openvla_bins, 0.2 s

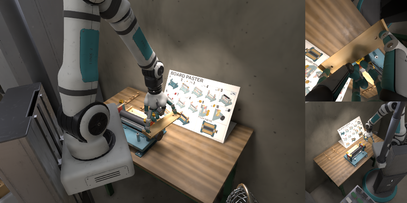R 25 80 991, 10 83 55, -69 -35 64, 27, tips 0 28 100, 86 -23 145, 11 15 147, -11 15 146, -89 -23 145. Base. Camera 841, -9 -83 -56

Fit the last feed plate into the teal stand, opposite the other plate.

105 118 130 124 87 101 44 128 128 128 128 128 128 128 128 128 128 128 128 128 128 128 128 128 128
